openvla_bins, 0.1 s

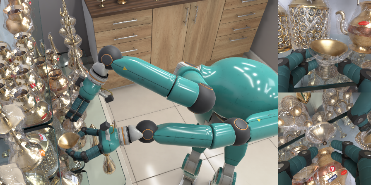R -220 69 812, -57 74 36, 3 46 -89, 22, tips 0 -20 145, 12 19 147, -12 19 147. L -206 165 750, -98 18 -6, -17 -70 70, 21, tips 0 19 144, 12 -21 146, -12 -16 145. Camera 670, 0 -71 -70

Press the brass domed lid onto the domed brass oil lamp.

128 128 128 128 128 128 44 128 128 128 128 128 128 128 128 128 128 128 128 128 128 128 13 128 128 128 128 128 128 128 128 128
